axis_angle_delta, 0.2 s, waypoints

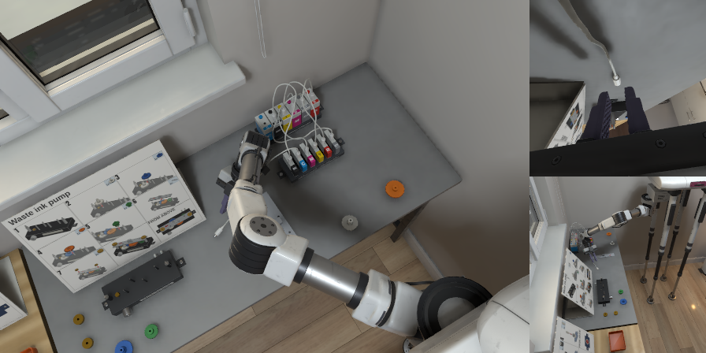R 739 231 60, -27 62 -74, -91 -41 -1, 19. Base. Camera 309 246 1245, 37 -12 -92, -49 -87 -8

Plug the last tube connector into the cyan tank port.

position: -0.1 0.2 -0.2; rotation: 0.00 0.00 -1.00 0.5
base: 0.0 0.0 0.0
